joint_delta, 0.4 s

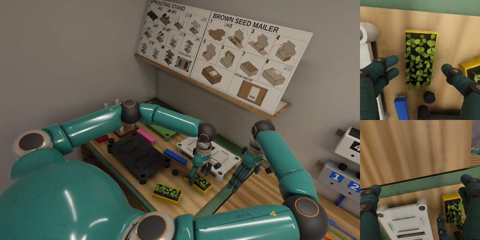R joints 117 82 -81 94 104 -90 -123, 540 -318 122, 0 1 -100, -94 33 1, 126, tips 0 -75 146, 12 74 147, -12 74 147. L joints 125 15 -81 67 98 -86 69, 488 -146 60, 0 0 -100, -99 16 0, 71, tips 0 45 146, 12 -43 147, -12 -43 147. Torso joints 372. Base. Camera -101 -376 768, 71 42 -57, 55 -83 8

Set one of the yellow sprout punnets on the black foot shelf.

L476491489498480520501487t500493500i500507500m500507500 B500500500
